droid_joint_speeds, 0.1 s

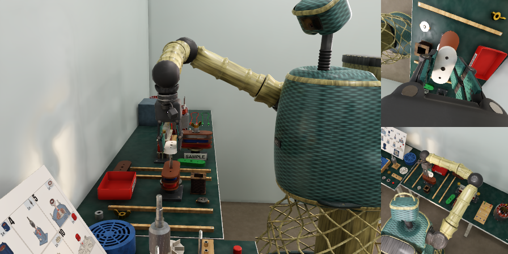R joints 115 15 79 101 117 87 0, 621 130 189, -6 -7 -100, 99 -15 -5, 42. Torso joints 470. Base. Camera 676 1158 534, -11 -96 -27, -99 11 2

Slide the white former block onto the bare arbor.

[-0.02, 0.01, -0.02, 0.02, -0.02, -0.03, 0.01, 0.75, 0.000, 0.000, 0.000, 0.00]
